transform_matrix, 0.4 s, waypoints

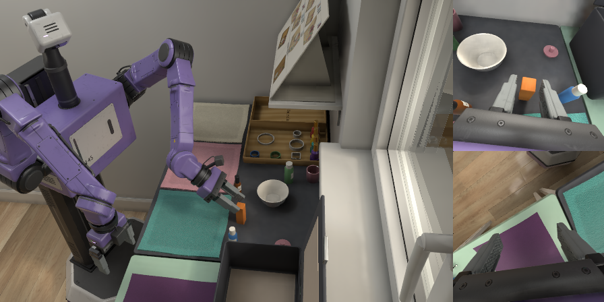R 427 -285 889, 0 0 -100, 0 100 0, 94. L 605 49 843, 77 14 -62, 18 -98 0, 40. Base. Camera 1075 -710 1829, -41 63 -66, 87 49 -7
right matrix: -1.000 0.000 0.000 0.427 0.000 1.000 0.000 -0.285 0.000 0.000 -1.000 0.889; gripper: 0.094
left matrix: 0.607 0.181 0.773 0.605 0.114 -0.983 0.140 0.049 0.786 0.003 -0.618 0.843; gripper: 0.040
base: 0.000 0.000 0.000

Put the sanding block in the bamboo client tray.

right matrix: -1.000 0.000 0.000 0.427 0.000 1.000 0.000 -0.284 0.000 0.000 -1.000 0.889
left matrix: 0.606 0.177 0.775 0.618 0.112 -0.984 0.137 0.051 0.787 0.004 -0.616 0.823
base: 0.000 0.000 0.001
